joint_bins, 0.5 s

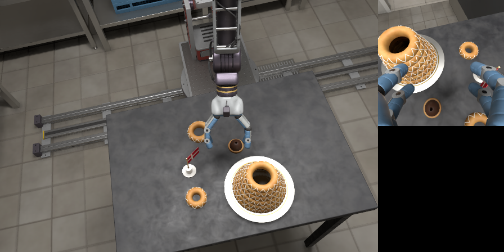R joints 13 48 120 -1 -28 91, 779 -138 153, 63 -14 -77, -22 -98 -1, 94, tips 19 -58 147, 18 52 147, -18 53 147, -18 -53 147. Torso joints 571. Camera 1222 -245 1075, -49 0 -87, 18 98 -10

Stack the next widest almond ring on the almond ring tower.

156 149 160 131 73 126 191 128 124 127 128 142 127 128 141 127 128 115 127 128
